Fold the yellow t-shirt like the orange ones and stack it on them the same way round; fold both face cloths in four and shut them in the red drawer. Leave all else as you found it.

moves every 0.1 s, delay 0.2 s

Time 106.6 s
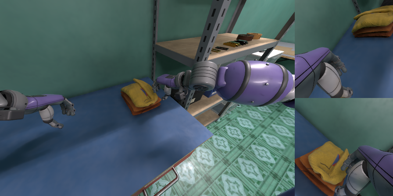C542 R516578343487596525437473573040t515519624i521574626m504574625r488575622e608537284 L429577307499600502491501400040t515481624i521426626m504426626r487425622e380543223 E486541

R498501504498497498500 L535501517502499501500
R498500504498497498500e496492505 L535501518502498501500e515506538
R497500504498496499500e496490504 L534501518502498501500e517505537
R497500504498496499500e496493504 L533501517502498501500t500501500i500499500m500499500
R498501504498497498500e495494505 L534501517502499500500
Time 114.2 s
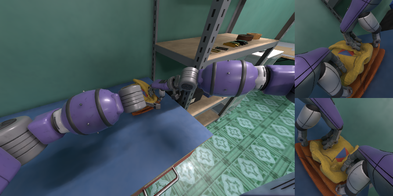C542 R512592355488597521422477558030t515525624i521570625m504572625r488569622e599531293 L488592339488597522500522402032t515476624i521427625m504429625r487430622e424559275 E486541

Rt503529490i499482495m500491498 L500500501t500495499i500503499r500504500
R499500501t503529488i499482494m500490497r500497500 L500501501t501484496i500509498m500505499r500503500
Rt502517493m500492498r500495500 Lt503471489i499517495m501509497r500504500
R499501501t501510496i500489497 L500500501t504470487i499518495m501511497
Rt501507498i500490498m500497501r500496500 L500500502t502481491i500513496m500508498r500504500
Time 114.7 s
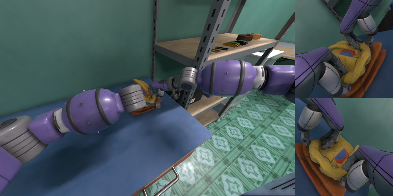C542 R512592355488597521422477558001t516544619i520561623m504561622r488563622e598531294 L488592340488597522500522402006t516459620i521439623m504436624r487435622e424559276 E486541

R499500501t500505499i500491498r500497500 Lt502485493
Rt500504499i500492498r500497500 L500500501t502486494i500513496m500506498r500504500
R499500501t500502500r500497500 L500500501t501488495r500503500
Ri500493499r500497500 Li499513496r500503500
R499501501t500503499i500493498 L500500501t501488495
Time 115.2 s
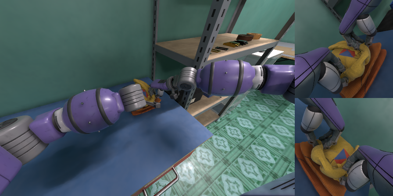C542 R511593355488597521422477558002t516543621i520560624m504560624r488558622e598531294 L488592341488597522500522402001t517456620i521439624m504439624r487440622e424558276 E486541

Rt501509497i500491497m501496499 L500500501t501484493i499515495m500507498r500502500
Rt502521490i500484493m501492497r500499500 Lt503474486i499520492m500510497
Rt504530483i499478490m501490496 Lt503473485i499522491m501511496
Rt504530483m500490496r500499500 Lt503472483i499523490m501511495r500502500
Ri498477490 Lt504471483i499524490m501511495
Rt503530482i498476489m500489495r500498500 Lm500512495r500502500
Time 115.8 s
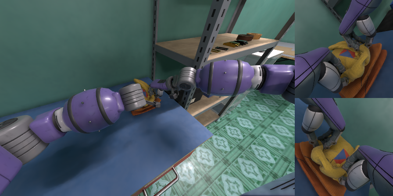C542 R511593356488597521422477558000t517543621i522559625m505558624r488555622e597531294 L488592341488597522500522402000t517455621i521439625m504441624r487443622e425558276 E486541

Rt504531482i499475489
Rr500498500 Lt502470482i495524489m500513494r500502500
Ri499474488m501489495 Lt502469482
Rr500499500 Li496525489
hold
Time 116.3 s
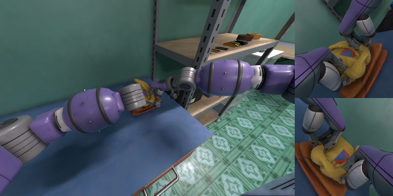C542 R511593356488597521422477558000t517544621i521560626m503556624r488553622e597531294 L488592341488597522500522402000t517455621i519439625m503442625r487446622e425558276 E486541

Rt503531481m501490496r500499500 Lm502512495r500501500
R500497500i496473488 L499498501i497526488
R500494501 L498495502t502469481i496526488m501513494
R500491501t503531481r500499500 L497491502
R501488501501500500500i497472487m501493497 L497488502500500501500i498527488
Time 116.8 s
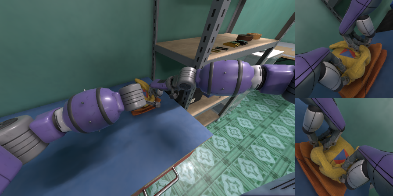C542 R511592356488597521422477558000t517545621i522559626m504551622r488552622e598531294 L488591341488597522500522402000t518455621i522439626m504443625r487447622e424558276 E486541

R501485502r500499500 L496485503501500501500e497489503
R500482503501500501500t504532481 L495484504r500501500
R500482504r500499500 L494483504501500500500t504468481
R500481505m501492496 L495482504501500501500
R500483506501500500500i496471486r500499500 L495482505501500501500
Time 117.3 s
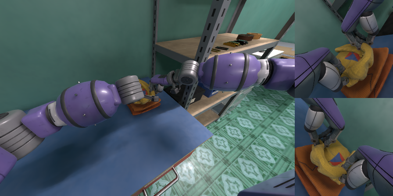C542 R511584357487596523422476558000t518545621i523559626m504551623r488551622e598527293 L486584343488597523500523403000t517455621i520439626m502444625r487448622e423553277 E486541

R499482507t503533480 L494483505i500528487m502513494
R498483508501500501500 L493483506501500500500
R497483508501500501500 L493483506501500501500
R497485509 L494485505501500501500t504468480r500501500
R498486508501500500500 L495487505e498490501
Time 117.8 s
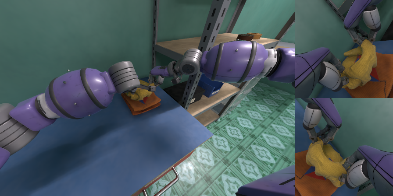C542 R511575360486596524423474558000t518546622i523560626m505552624r488550622e597523294 L483575346487596524499525403000t517455622i520439626m502444625r487448622e422549277 E486541

R499491506 L496491504501500500500
R499493505501500500500 L497493503
R499496503
hold
L500500500
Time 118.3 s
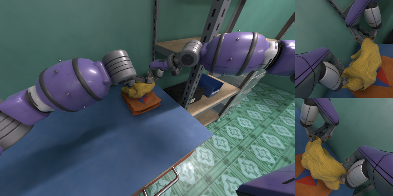C542 R510569364486596526423473557000t518546622i523560626m505552624r488550622e595521295 L480569348486596526499526403000t517455622i520439626m502444625r487449622e421545277 E486541

hold
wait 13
R499497501 L499497501
R498494503501500501500 L498493502501500501500
R497489505 L497488504
R497486506502500501500 L496486506501500501500
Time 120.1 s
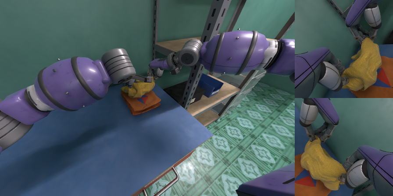C542 R509568365486595526423473557000t518546622i523560626m505552624r488550622e595521295 L480568348486595526499526404000t517455622i520439626m502444625r487449622e421545278 E486541

R496481507502500501500 L495482508502500501500
R495480508502500501500 L495480508502500501500
R494478509502500501500 L495479508502500501500
R495479509502500501500 L494479508503500501500
R495479508502500501500 L494479508503500501500e498486500
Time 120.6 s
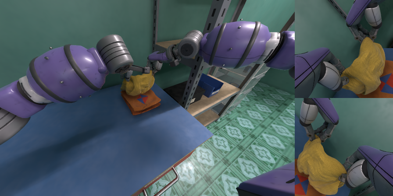C542 R507558369484594529423470556000t518546622i523560626m505552624r488550622e592517296 L478558352484594529498529404000t517455622i520439626m502444625r487449622e421540278 E486541

R495479508503500501500 L494479509502499501500
R495479509503500502500 L494478509502499501500
R495479509503500502500 L495478508503500501500
R494479509503500501500 L494479508503500502500
R494479508503500501500 L494479508503500502500
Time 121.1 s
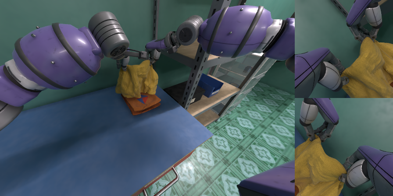C542 R504547373481592533424465555000t518546622i523560626m505552624r488550622e589514297 L474547357482593533498533406000t517455622i520439626m502444625r487449622e421534279 E486541

R495481508 L495481508
R496483507502500501500 L496484507502500501500
R497487505502500501500 L497487505502500501500
R498491503 L498492503
L499496502
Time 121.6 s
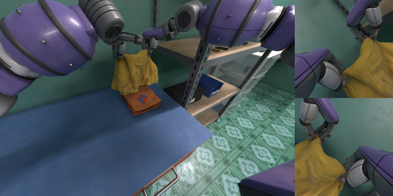C542 R502538377480591537425462553000t518546622i523560626m505552624r488550622e585511298 L472538361480591537497537407000t517455621i520439626m502444625r487449622e423529279 E486541

hold
hold
R500500500
hold
hold
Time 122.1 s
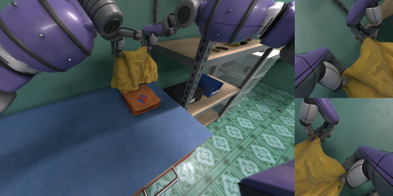C542 R501537378480591537425461553000t518546622i523560626m505552624r488550622e585511299 L472537361480591537497537407000t517455621i520439626m502444625r487449622e423529280 E486541

hold
hold
hold
hold
hold
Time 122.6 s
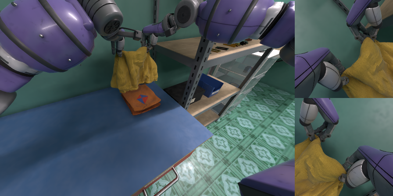C542 R501537378480591537425461553000t518546622i523560626m505552624r488550622e585511299 L472537361480591537497537407000t517455621i520439626m502444625r487449622e423529280 E486541

hold
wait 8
B499499500
B493496502
B484489505
B473480508
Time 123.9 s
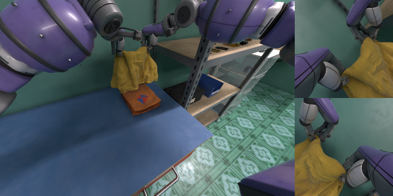C542 R501537378480591537425462553000t518546622i523560626m505552624r488550622e585511298 L472537361480591537497537407000t517455621i520439626m502444625r487449622e423529279 E486541

B463473510
B457469511
B454467512
B454467513
B457469513
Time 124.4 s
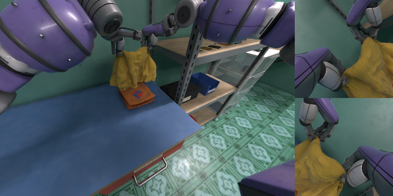C542 R501537378480591537425461553000t518546622i523560626m505552624r488550622e586511297 L472537361480591537497537407000t517455621i520439626m502444625r487449622e425529277 E486541

B463473511
B471479508
B482487505
B493495502
hold
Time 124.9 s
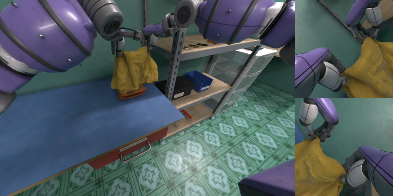C542 R501537378480591537425461553000t518546622i523560626m505552624r488550622e585511299 L471536361480591537497537407000t517455621i520439626m502444625r487449622e423529279 E486541

hold
hold
hold
hold
L500500500
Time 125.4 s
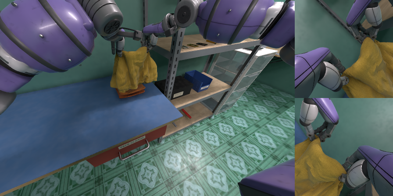C542 R501537378480591537425461553000t518546622i523560626m505552624r488550622e585511299 L472537361480591537497537407000t517455621i520439626m502444625r487449622e423529280 E486541

hold
hold
R501500496499500500500 L501500496499500500500
R502500492498500499500 L502500492498500499500
R504500487498501498500 L503500487497501498500
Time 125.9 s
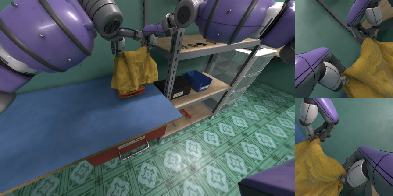C542 R501537378480591537425462553000t518546622i523560626m505552624r488550622e585511298 L472537361480591537497537407000t517455621i520439626m502444625r487449622e423529279 E486541

R505500482497501498500 L504500483497501498500
R506499478496501498500 L505500479496501498500
R507500475494502498500 L506501477495502498500
R507501475494502497500 L506501476494502497500
R507501475494501497500 L506501476494501497500
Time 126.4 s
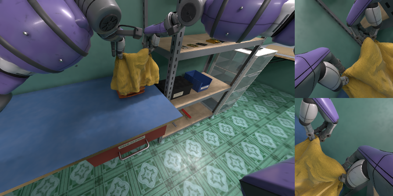C542 R504537367484594531425468558000t518546622i523560626m505552624r488550622e590508295 L474537351484594531496531405000t517455622i520439626m502444625r487449622e420529278 E486541

R507502475495501497500 L507502476494501498500e497496498
R508502475495501498500e511500492 L508502476494502498500
R508502475494501497500 L508502476494502497500
R509502475494502497500 L508503477494501497500
R509502475495502497500 L508502477494501497500
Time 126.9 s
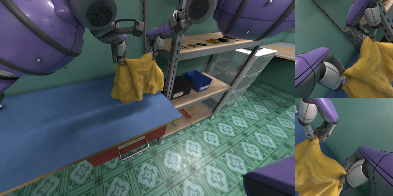C542 R509538354489597522425477562000t518546622i523560626m505552624r488550622e596507290 L478538338489597522494521402000t517455622i520439626m502444625r487449622e419529278 E486541

R509502476495501498500 L509502477495502497500e497495498
R509503476494501498500 L509503477495501498500e494488496
R509503476494501497500 L508503477495500498500e495486496
R510504476495500497500 L509504477495500498500e496485496
R510505477496500498500 L509505477496500498500e497485496
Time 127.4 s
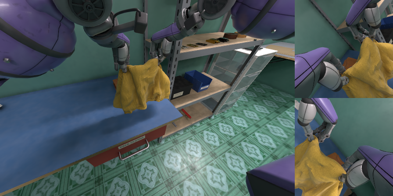C542 R513540341493599514426486566000t518546622i523560626m505552624r488550622e601506285 L482540327494599514493513401000t517455622i520439626m502444625r487449622e417526276 E486541

R510506476496500498500 L510505477496500498500e498486497
R509506476495500498500 L510506478496500498500e498486496
R509507476495500498500 L510507478495501498500e499485496
R509508477496500498500 L509507478495500498500e500490498
R509508479496499498500 L508508480496500499500
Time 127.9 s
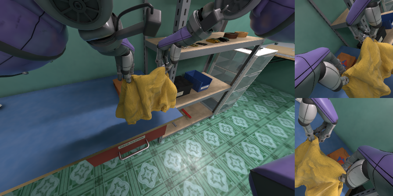C542 R518542328497600506426494567000t518546622i523560626m505552624r488550622e607508280 L488542314497600507494506400000t517455622i520439626m502444625r487449622e416518274 E486541

R508506483496499499500 L508507483497500499500e502495500
R506506487497500499500 L506505487497500499500e500491498
R504504491498500499500 L504503491498500499500e501492498
R502501495499500499500 L502501496e501496499
hold
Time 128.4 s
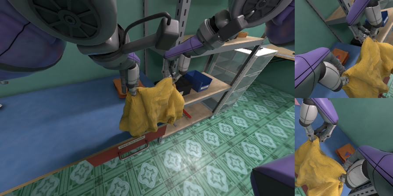C542 R522546319500600500425499566000t518546622i523560626m505552624r488550622e610511276 L492546305500600501494501400000t517455622i520439626m502444625r487449622e416515274 E486541

L500499500
hold
L500500500
hold
hold
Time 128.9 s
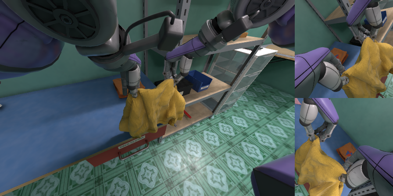C542 R523546318500600500425500566000t518546622i523560626m505552624r488550622e610511276 L492546304500600500494500400000t517455622i520439626m502444625r487449622e416514274 E486541

hold
hold
hold
hold
hold
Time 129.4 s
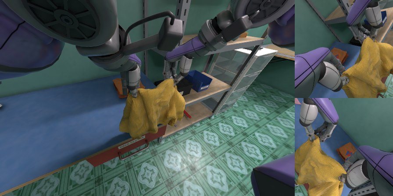C542 R523546318500600500425500566000t518546622i523560626m505552624r488550622e610511276 L492546304500600500494500400000t517455622i520439626m502444625r487449622e416514274 E486541

hold
hold
hold
hold
hold
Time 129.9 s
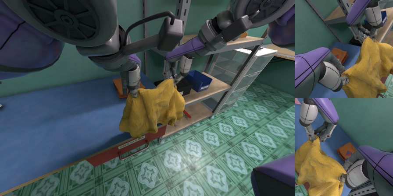C542 R523546318500600500425500566000t518546622i523560626m505552624r488550622e610511276 L492546304500600500494500400000t517455622i520439626m502444625r487449622e416514274 E486541

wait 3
R502501496499500500500 L502501496499500500500
R504502491 L504502491498500499500
R506503486498500499500 L506503486498500499500
R507505484497500498500 L507506484497500499500
R506509487496500498500 L507509487496500498500
R505513491496500498500 L505513491496500498500
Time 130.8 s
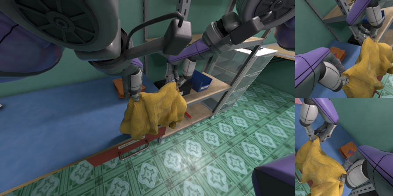C542 R526548312502600497425504566000t518546622i523560626m505552624r488550622e613512274 L495548298502600496494496400000t517455622i520439626m502444625r487449622e418515275 E486541

R502519495 L502518495
R500522499 L500522499
R498520504 L498520504
R497516508 L496515508
R494511514 L493511514
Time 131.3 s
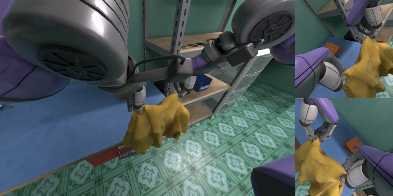C542 R526557311503600494425506566000t518546622i523560626m505552624r488550622e614515274 L495557297503600494493494400000t517455622i520439626m502444625r487449622e417520276 E486541

R491508519 L491508520e490505495
R489507522e488498516 L490507522
R490506522 L490507522
R491506521 L490507521
R491505521501500501500 L490505520501500500500
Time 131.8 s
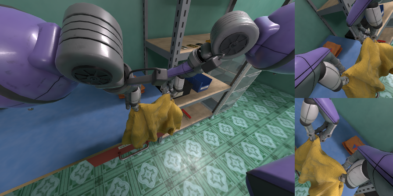C542 R521562321503600493425507566000t518546622i523560626m505552624r488550622e609514280 L490562308503600493493494400000t517455622i520439626m502444625r487449622e414525274 E486541

R490506520 L490505520
R491506520 L491506520501500501500
R491506520501500500500 L491507519
R491507519 L492507518501500500500
R491508518 L491508519
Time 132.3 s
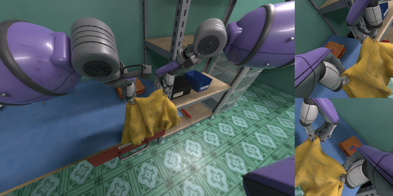C542 R516565332503600494425506566000t518546622i523560626m505552624r488550622e602512287 L485565318502600494494495400000t517455622i520439626m502444625r487449622e411528273 E486541

R492509518 L491509519e499502499
R492511518 L492510518e498504499
R492512518 L492510518e498506499
R492512518 L492513517
R492511517 L492512517
